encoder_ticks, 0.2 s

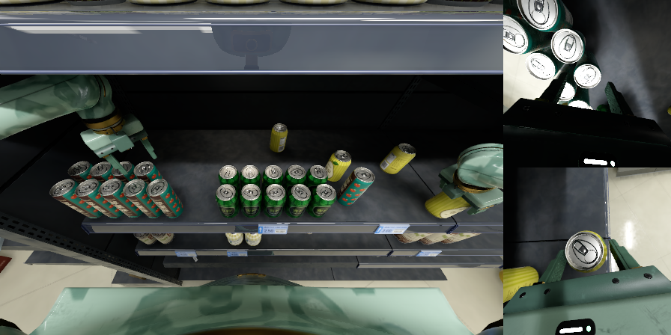R joints 49 89 -69 106 76 -94 -44, 340 -614 87, 10 -57 -82, -98 -17 0, 79. L joints 84 64 -80 111 128 -116 131, 402 318 176, 0 0 -100, 71 -71 0, 71. Torso joints 692. Base. Head 0 50. Camera 88 0 525, 64 0 -77, 0 -100 0
2601,3056,1258,3251,2910,981,1551,79,3003,2773,1134,3311,3501,727,3536,71,692,0,0,2048,2048,2617

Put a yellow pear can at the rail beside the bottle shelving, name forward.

2601,3056,1258,3252,2910,980,1552,79,3003,2774,1134,3311,3501,727,3535,71,692,0,0,2048,2047,2617
